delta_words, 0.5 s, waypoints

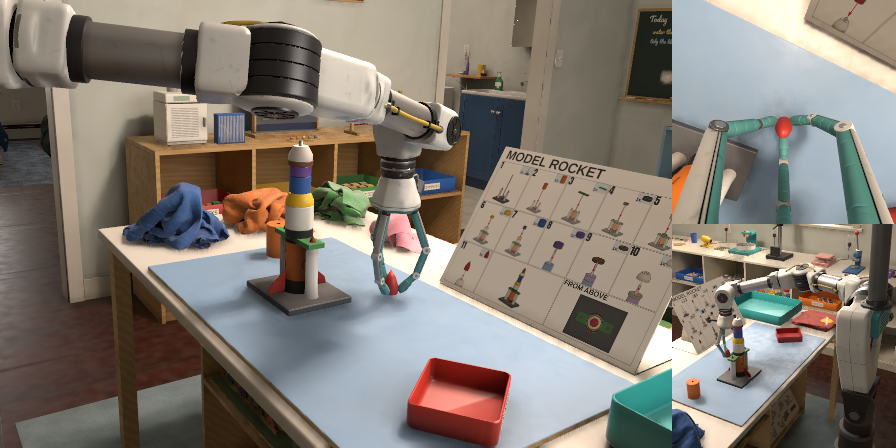R 114 421 1081, 0 100 0, 45 0 -89, 22, tips 0 -18 199, 15 8 199, -14 8 199. Camera 456, 1 27 96, 100 -4 0

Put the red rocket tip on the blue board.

R down 12 close 15t500505499i489494496m508498498
